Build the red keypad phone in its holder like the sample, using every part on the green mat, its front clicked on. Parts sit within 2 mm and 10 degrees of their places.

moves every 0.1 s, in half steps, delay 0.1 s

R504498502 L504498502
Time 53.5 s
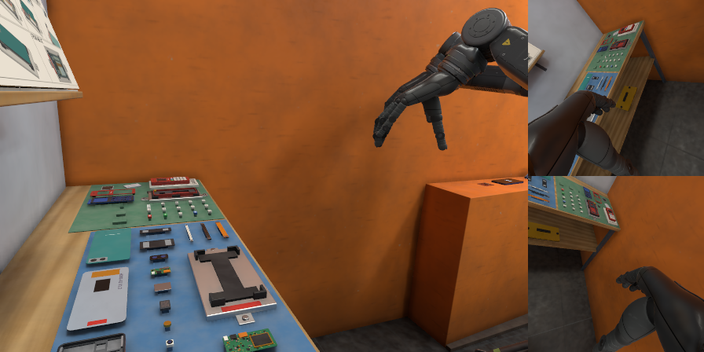C513 R608514511500600500407500536096t515488623i521606624m504606625r487607622l472604602e665478573 L574522422500600500593500465096t515512623i521394624m504394625r487393622l472396602e625514352

R502502501e497516501 L502500501
R502506501e491540496 L502504501e500508500
R502508501e489548495 L502506501e498510499
Re493532497
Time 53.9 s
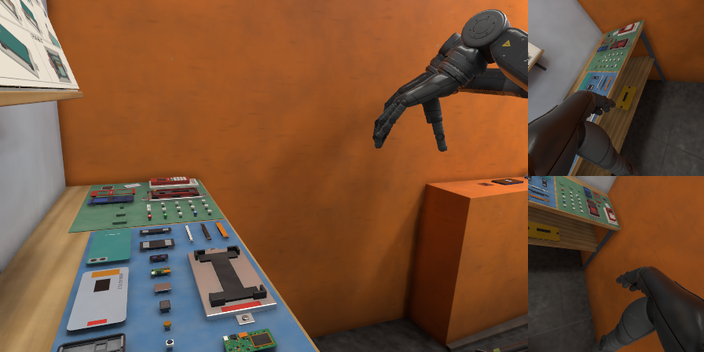C513 R608515511500600500407500536096t515488623i521606624m504606625r487607622l472604602e664484572 L574523422500600500593500464096t515512623i521394624m504394625r487393622l472396602e625515352

L503498503
R504500502 L504498502
R504504502e496516498 L504504502
R503506503e496520498 L502504501
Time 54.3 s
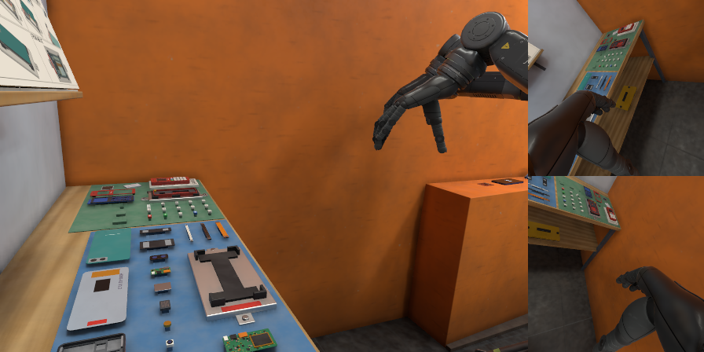C513 R608516511500600500407500536096t515488623i521606624m504606625r487607622l472604602e664486572 L574523422500600500593500465096t515512623i521394624m504394625r487393622l472396602e625515352

R503506503e496522498 L501506503
R501504503e496520498 L501504503
R502508501e494524498 L504506502
R504508502e494524498 L504506502
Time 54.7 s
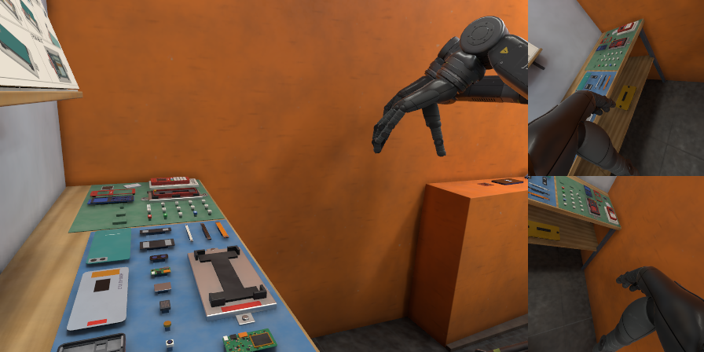C513 R608518511500600500407500536096t515488623i521606624m504606625r487607622l472604602e662492572 L574525422500600500593500464096t515512623i521394624m504394625r487393622l472396602e625517352

R504508500e494526498 L504506502
R502506501e493526495 L504506502
R502508501e496522498 L502506501
R504508502e496520498 L502506501
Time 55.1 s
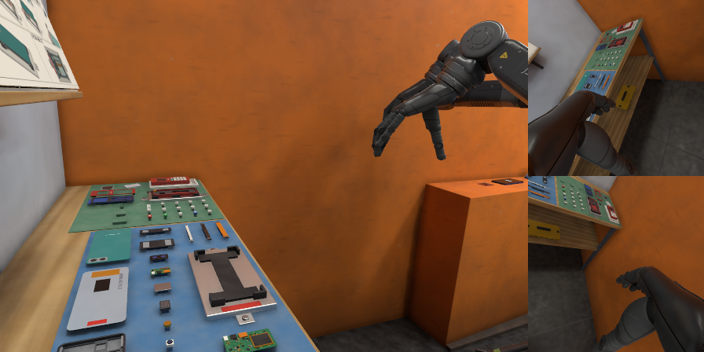C513 R608520511500600500407500536096t515488623i521606624m504606625r487607622l472604602e661497571 L574527422500600500593500464096t515512623i521394624m504394625r487393622l472396602e625519352

R504504502e496516498 L502504501
R504504502e495514496 L504504502
Re498510499
hold
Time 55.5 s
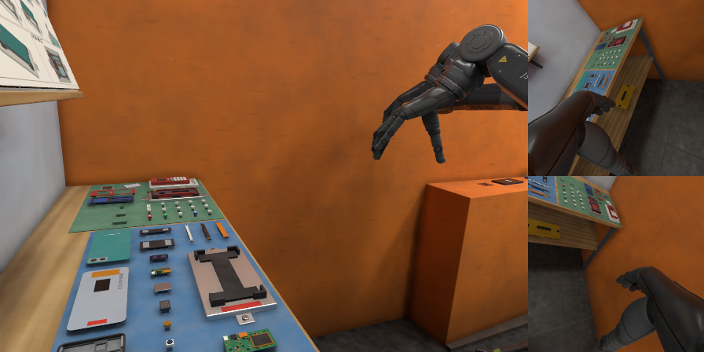C513 R608521511500600500407500536096t515488623i521606624m504606625r487607622l472604602e661499571 L574528422500600500593500464096t515512623i521394624m504394625r487393622l472396602e625520352

hold
hold
B501500501
B505501504
B512502509
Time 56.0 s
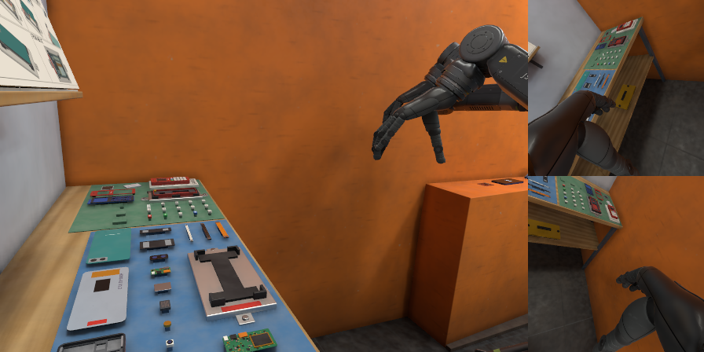C513 R608521511500600500406500535096t515488623i521606624m504606625r487607622l472604602e659500571 L574528422500600500594500465096t515512623i521394624m504394625r487393622l472396602e624520352

B520504514
B527505519
B533507523
B539508528
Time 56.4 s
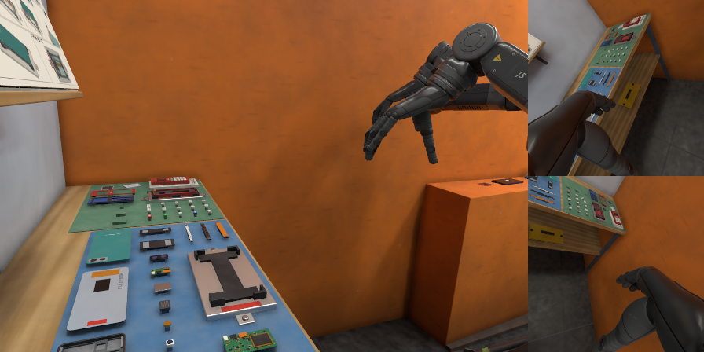C513 R594521507500600500405500530096t515488623i521606624m504606625r487607622l472604602e643500570 L565528417500600500595500470096t515512623i521394624m504394625r487393622l472396602e619520349

B544509532
B549511536
B553512539
B557513542
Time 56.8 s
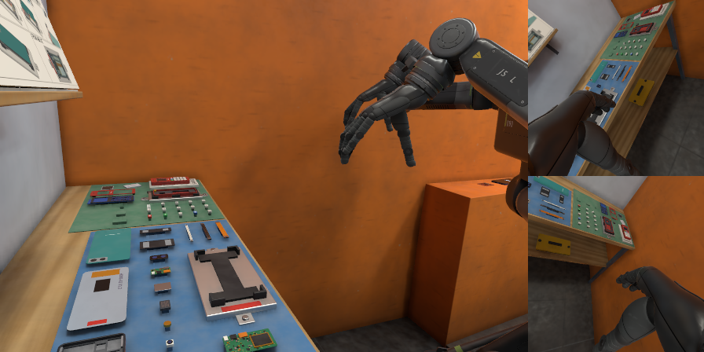C513 R572521500500600500402500522096t515488623i521606624m504606625r487607622l472604602e620500567 L552528407500600500598500479096t515512623i521394624m504394625r487393622l472396602e613520346

B559513543
B562514545
B565515547
B567515548
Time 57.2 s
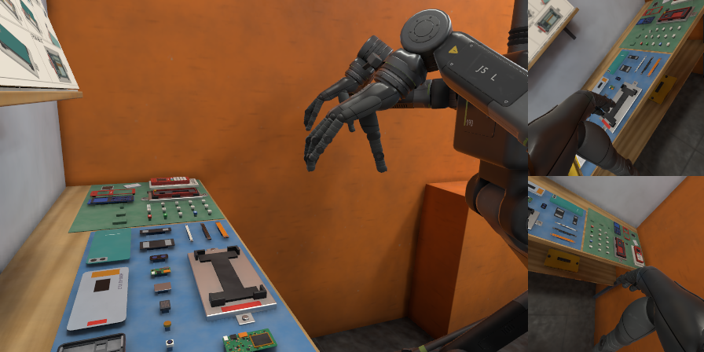C513 R542521485500600500400500509096t515488623i521606624m504606625r487607622l472604602e581500559 L533528391500600500600500492096t515512623i521394624m504394625r487393622l472396602e603520338

B566515548
B566515549
B565515547
B562514545
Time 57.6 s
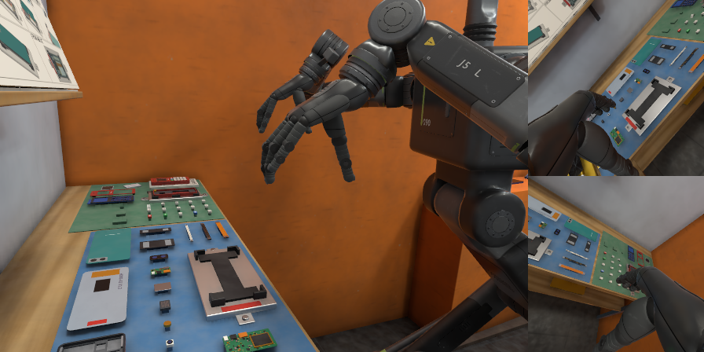C513 R506521462500600500400500493096t515488623i521606624m504606625r487607622l472604602e529500539 L513529367500600500600500508096t515512623i521394624m504394625r487393622l472396602e590520325

B560513544
B556512541
B553512538
B548511535
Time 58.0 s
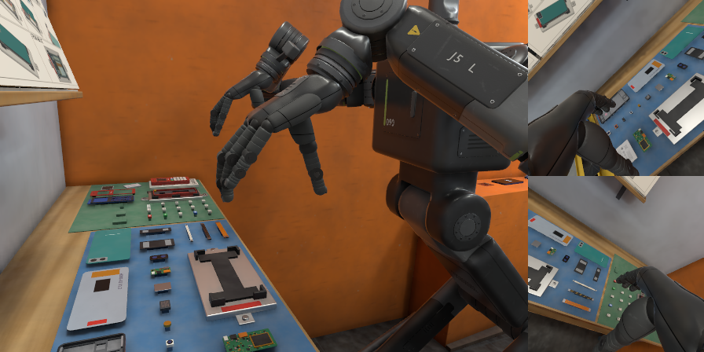C513 R483521441500600500402500480096t515488623i521606624m504606625r487607622l472604602e495500519 L502528348500600500598500520096t515512623i521394624m504394625r487393622l472396602e582520315

B543509531
B537507527
B532506523
B525505518
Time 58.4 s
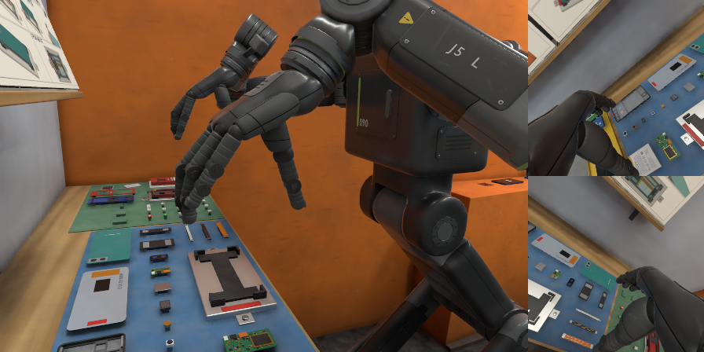C513 R469521426500600500404500473096t515488623i521606624m504606625r487607622l472604602e478500507 L495529335500600500596500527096t515512623i521394624m504394625r487393622l472396602e579520309

R503498503 B518504514
B511502508
B505501503
hold
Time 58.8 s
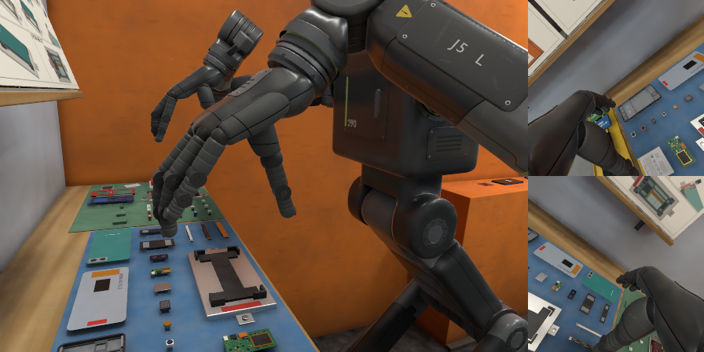C513 R464521419500600500405500469096t515488623i521606624m504606625r487607622l472604602e468500499 L493528329500600500595500531096t515512623i521394624m504394625r487393622l472396602e577520306

hold
hold
hold
hold
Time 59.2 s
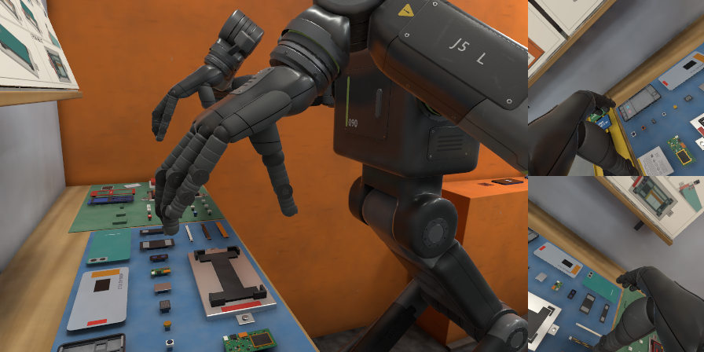C513 R464521419500600500405500470096t515488623i521606624m504606625r487607622l472604602e468500499 L493528329500600500595500531096t515512623i521394624m504394625r487393622l472396602e576520306

R498500506
R490504513
R480510526503498499500e504498530
R466518540503496497500e509494550
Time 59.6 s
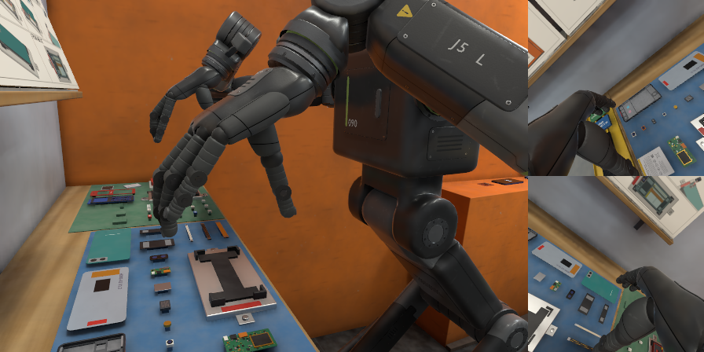C513 R462522421500600500405500469096t515488623i521606624m504606625r487607622l472604602e468500500 L493528329500600500595500531096t515512623i521394624m504394625r487393622l472396602e576520306

R456524553504496495500e514492569
R448532565504496495500e521494579
R443536578504496495500e527494588
R442538590502496496500e538494599
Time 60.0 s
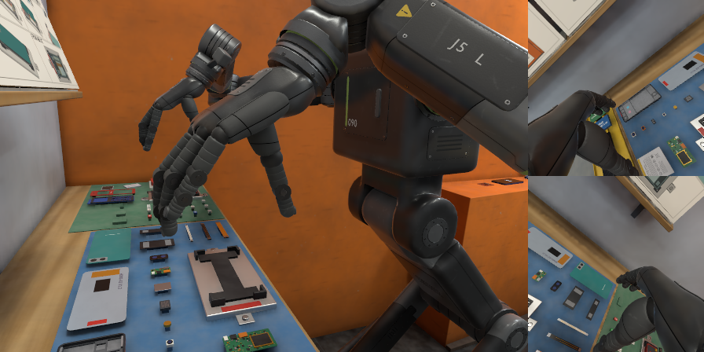C513 R451529434504600505406505466096t515488623i521606624m504606625r487607622l472604602e472498517 L493528329500600500595500531096t515512623i521394624m504394625r487393622l472396602e576520306

R440538605502496496500e548492606
R445536613e557492605
R450536620498498499500e565492598
R454536626496500500500e575492598
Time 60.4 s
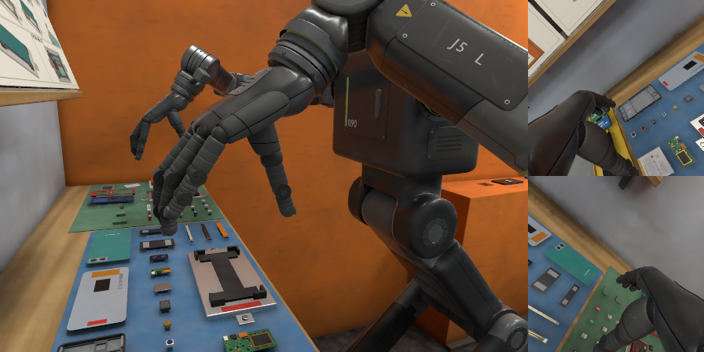C513 R439537457506600505407507464096t515488623i521606624m504606625r487607622l472604602e483497538 L493528329500600500595500531096t515512623i521394624m504394625r487393622l472396602e576521306

R463530626495502502500e575492583
R473526619496502505500e574494571
R481522609498502506500e570492561
R487518597498504506500
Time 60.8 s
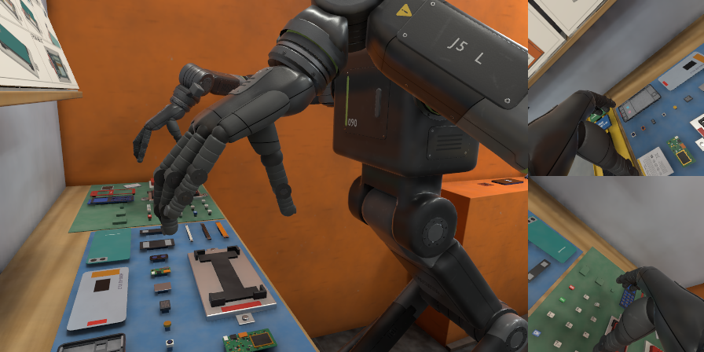C513 R433543479504600502407505465096t515488623i521606624m504606625r487607622l472604602e495496551 L493528329500600500595500531096t515512623i521394624m504394625r487393622l472396602e576520306

R492514579496504505500
R495510561498502506500
R500506541498502504500
R500500520
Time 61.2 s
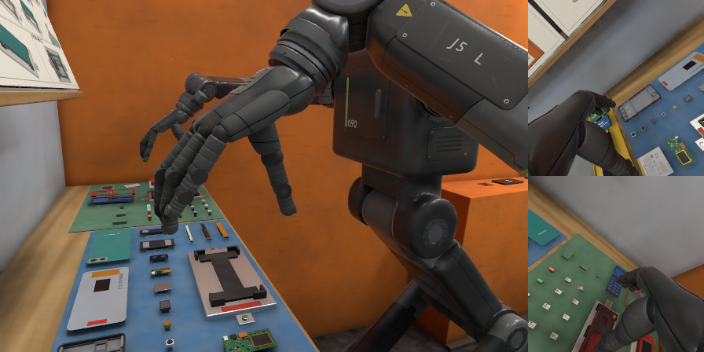C513 R431546495500600500406500466096t515488623i521606624m504606625r487607622l472604602e508495560 L493528329500600500595500531096t515512623i521394624m504394625r487393622l472396602e576521306

R500498504
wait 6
Rm500499500
Ri498500500m500485500r500492501l500499501
Ri496500500m500453485r500462496l502480507
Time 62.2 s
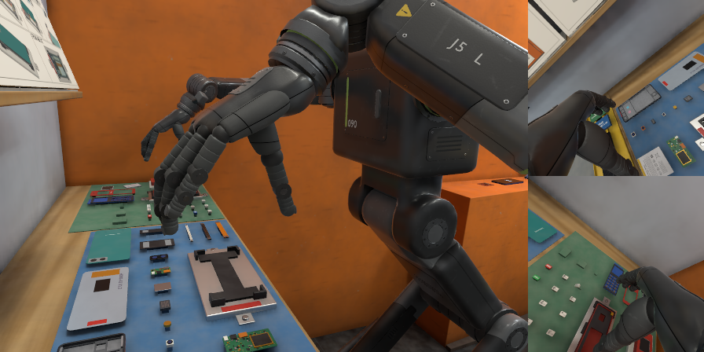C513 R431546495500600500406500467096t515488623i521606624m504606625r487607622l472604602e509495561 L493528329500600500595500531096t515512623i521394624m504394625r487393622l472396602e576521306

Ri495500500m501446465r502438471l505448498
Rm502461454r502449450l507439471
Ri498500500m502484466r503477453l505462452
Rl502489465
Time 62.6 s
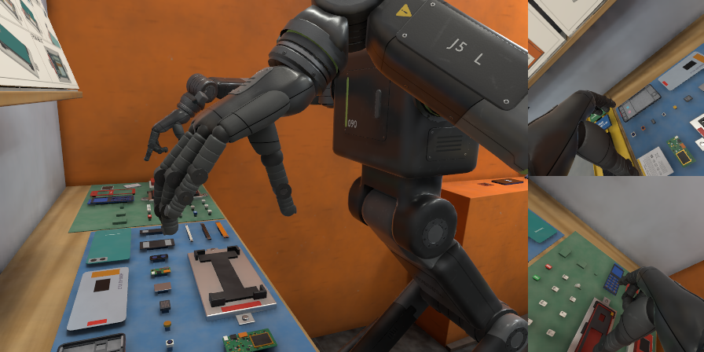C513 R431546495500600500406500467072t515488623i516604624m505546584r490541582l478541587e509495561 L493528329500600500595500531096t515512623i521394624m504394625r487393622l472396602e576521306

Rl500501484
Rr500500498
R499500502t500505501i500495501r500500499l500500497
R496504505t500511502i500489502
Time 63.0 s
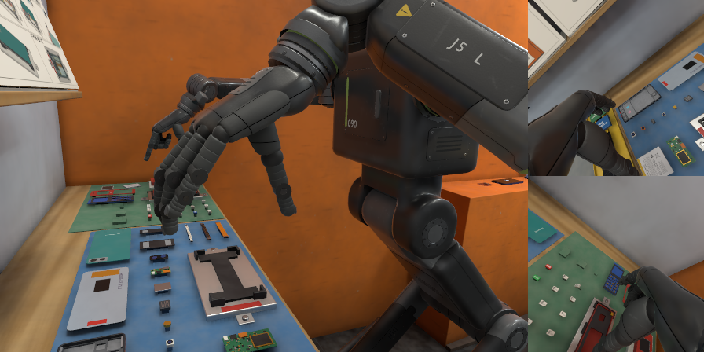C513 R431546495500600500406500467072t515488623i515606624m506543575r490540567l479539561e509495561 L493528329500600500595500531096t515512623i521394624m504394625r487393622l472396602e576521306

R491512511500498500500t500512501i500488501r500500499
R485520515499498502500t500511499i500487494
R481524518499498502500t500510494i500489490
R478526521501496503500t500511487i501489483
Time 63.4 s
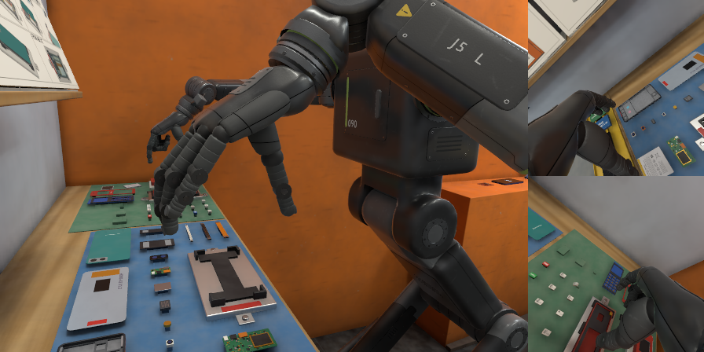C513 R429548497500600499406500466050t515501624i515590624m506543575r490540566l478539560e509496561 L493528329500600500595500531096t515512623i521394624m504394625r487393622l472396602e576521306

R478528521t501511484i501490488
R478528521499496502500t501509488i501490493
R478528521t501511494i501490499
R478528521499498502500t500510498i500495500
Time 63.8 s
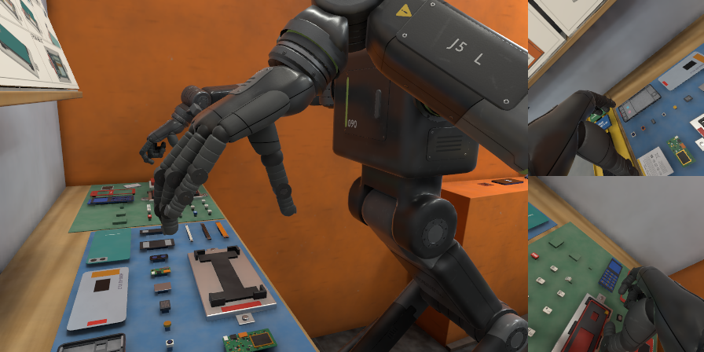C513 R424555502499600499407499463026t517517607i517573608m506543575r490540566l478539560e508497560 L493528329500600500595500531096t515512623i521394624m504394625r487393622l472396602e576521306

R478526521499498502500t501509499i501495500
R480526522498496504500t500500499m500500499
R480528522t500504498i502491496m500500497r500500498l501500498
R478528521501498503500t500498500i500498500m499500500r499500500l501500500
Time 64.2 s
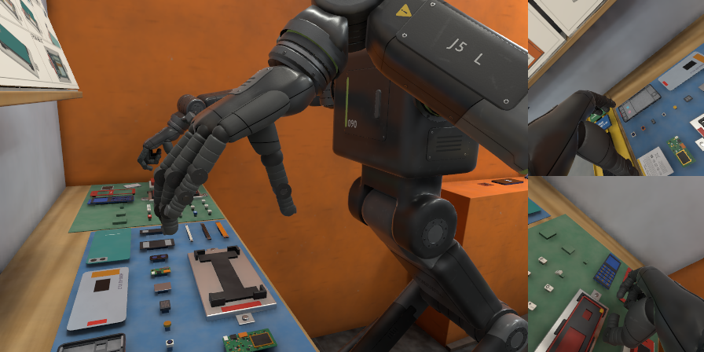C513 R420560506498600499408497462014t517526606i518567608m506543574r490540566l478539560e507498560 L493528329500600500595500531096t515512623i521394624m504394625r487393622l472396602e576521306

R478528521501496503500t500502501m500500501r500500501
R478528521t500503500i500497500m500500501r500500501e490498493
R478526521499498502500t501512496i502489495m500500497r500500497l500500498e486500492
R478524521499498502500t501501500i499500500m500501500r499500500l499500500
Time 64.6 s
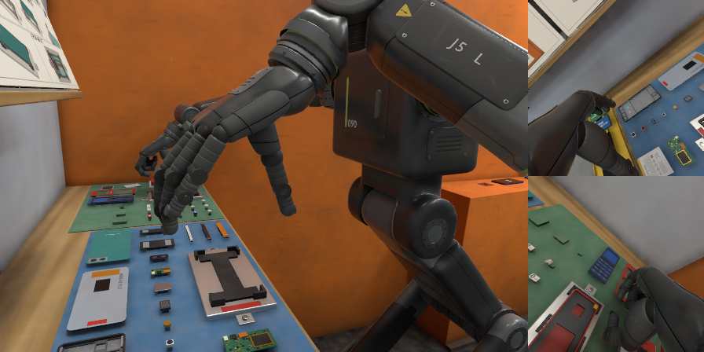C513 R415567511496600499409496460008t517529606i518562606m506543574r490540566l479539559e504499558 L493528329500600500595500531096t515512623i521394624m504394625r487393622l472396602e576521306

R481526520499496502500i499506502m500500501r500500501l500500501
R484520517t500495502m500500502
R488514512
R492508508
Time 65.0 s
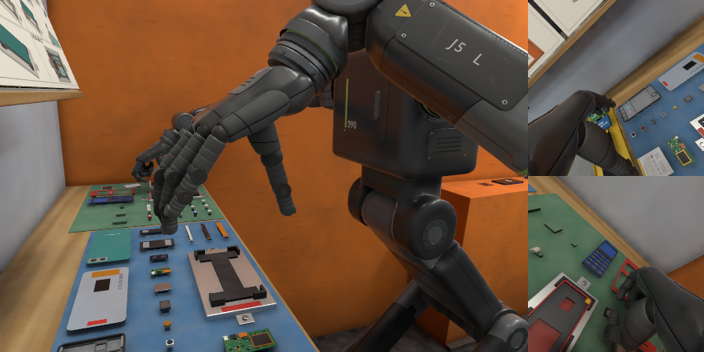C513 R411572515496600498409495458010t518529606i518565607m506543574r490540566l479539560e502501556 L493528329500600500595500531096t515512623i521394624m504394625r487393622l472396602e576521306

R497504503
hold
hold
R500498500
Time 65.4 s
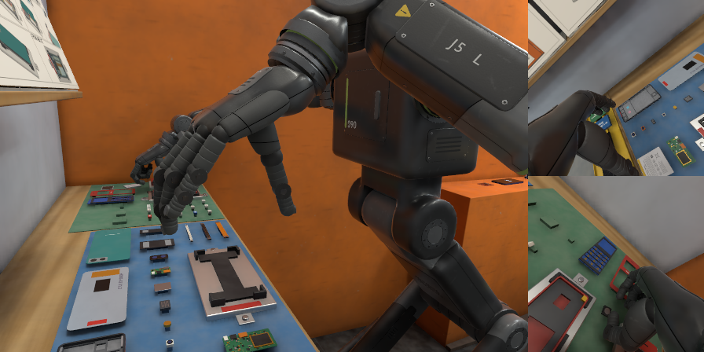C513 R410574516495600498409495458010t518529606i518565607m506543574r490540566l479539560e501501556 L493528329500600500595500531096t515512623i521394624m504394625r487393622l472396602e576521306

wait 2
R502516501500498500500
R501532503
R501532503500498500500
R500520500
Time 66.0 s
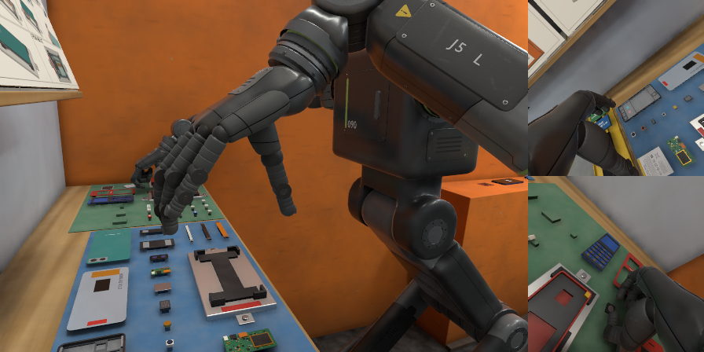C513 R410578517496600498410495457010t518529606i518565607m506543574r490540566l479539560e501502555 L493528329500600500595500531096t515512623i521394624m504394625r487393622l472396602e576521306

R501508498
R501504498
hold
hold
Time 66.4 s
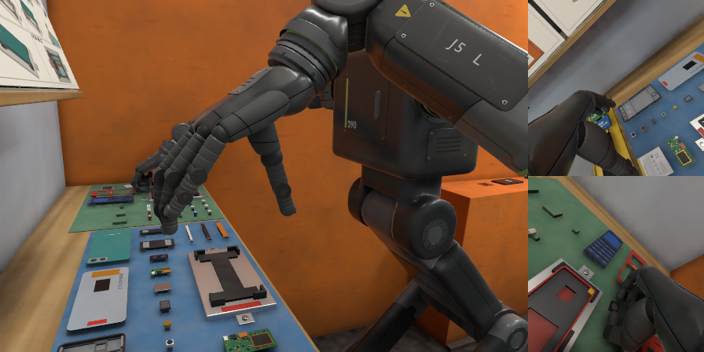C513 R409580516495600498410495457010t518529606i518565607m506543574r490540566l479539560e500503554 L493528329500600500595500531096t515512623i521394624m504394625r487393622l472396602e576521306

hold
Rt500505500i500496500
hold
Ri501496500
Ri501496500
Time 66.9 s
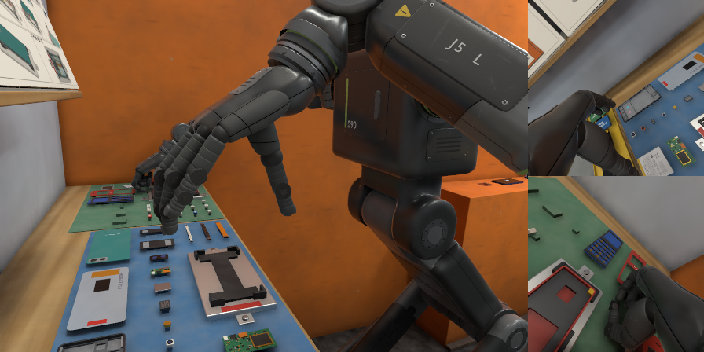C513 R409580516495600498410495457004t518533606i518562607m506543574r490540566l479539560e500503554 L493528329500600500595500531096t515512623i521394624m504394625r487393622l472396602e576521306

Rt500501500i501496500
Rt500498500i499500500
R502498501t500501499i500498499m500500498r500500498l500500498
Ri500498498m500500497r500500497l501500497
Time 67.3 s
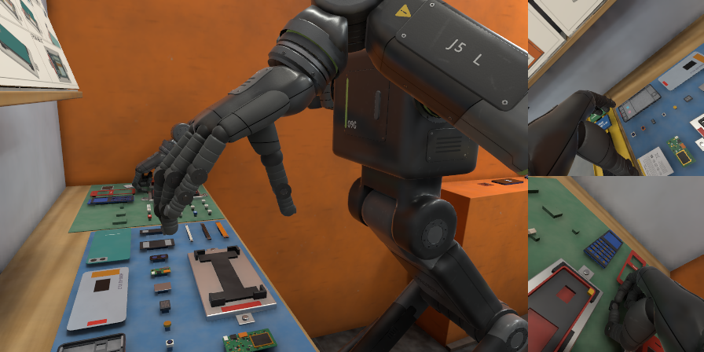C513 R409580516495600498410495457004t518533606i518560608m506543574r490540566l479539560e500503554 L493528329500600500595500531096t515512623i521394624m504394625r487393622l472396602e576521306

Rt500503498i501496498m500500497r500500497
Rm500500497r500500497l501501497
Rm500500497r500500497
Rt500503499m500500497r500500497l500500498
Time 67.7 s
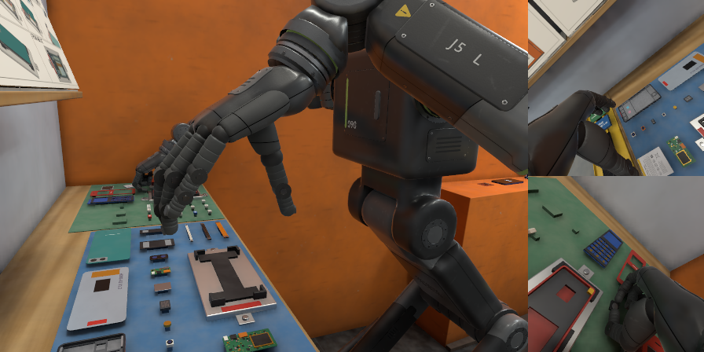C513 R410580517495600498410495457004t518533606i519560607m506544569r490540562l479540555e500503554 L493528329500600500595500531096t515512623i521394624m504394625r487393622l472396602e576521306

Rm500500497r500500497l500500498
R501496498m500500497
R501490498
R500482500i500496499m500501498r500501499l500501499
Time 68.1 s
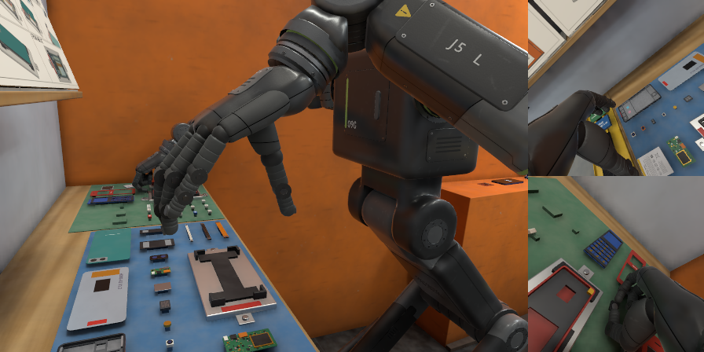C513 R410580516495600498410495457004t518533606i519560607m506544566r490540559l479540553e500503555 L493528329500600500595500531096t515512623i521394624m504394625r487393622l472396602e576521306

R502474501
R503470499
R507466494499502502500r499501499l500501499
R514466487499506502500
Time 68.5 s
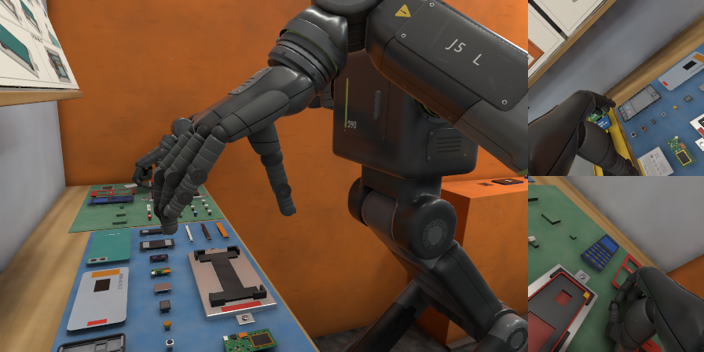C513 R410574516495600498410494457004t518533607i518559608m506545565r490541558l478541552e502501556 L493528329500600500595500531096t515512623i521394624m504394625r487393622l472396602e576521306

R532470470499510502500
R548474455498512504500
R555486448498512504500
R552498450498512504500
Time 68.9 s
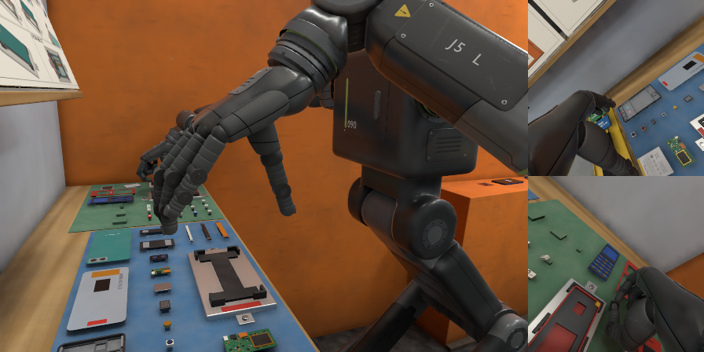C513 R418570508492600497407492464004t518533607i518559608m506545565r490542558l478542552e507499559 L493528329500600500595500531096t515512623i521394624m504394625r487393622l472396602e576521306

R538510462499510502500
R523514477499508502500
R511510490
hold
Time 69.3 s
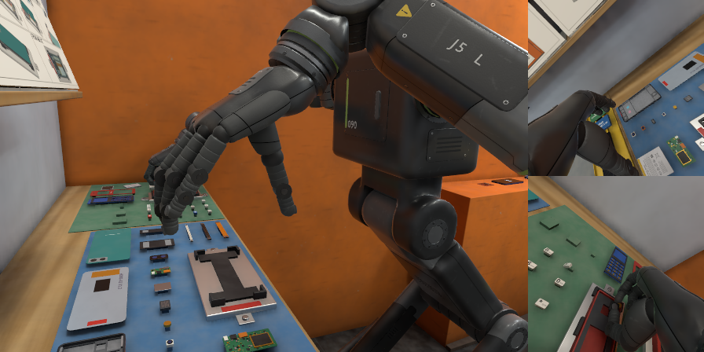C513 R424572503491600497405490469004t518533607i518559608m506545565r490542558l478542552e508500560 L493528329500600500595500531096t515512623i521394624m504394625r487393622l472396602e576521306

hold
hold
R500510500505500504500
R498520499509498508500
R501520498
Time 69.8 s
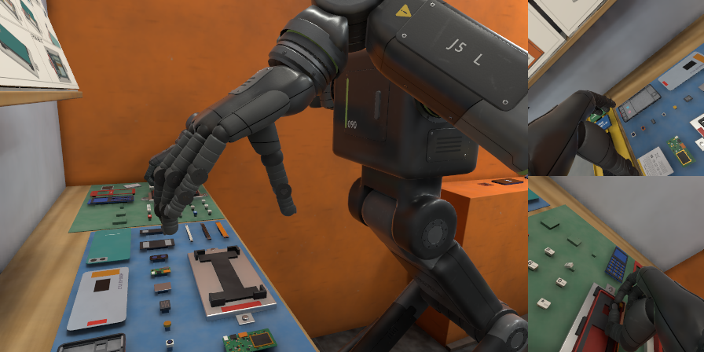C513 R424573503489599500406489469004t518533607i518559608m506545565r490542558l478542552e507501559 L493528329500600500595500531096t515512623i521394624m504394625r487393622l472396602e576521306

R500512500
R500508500
R500504500
hold
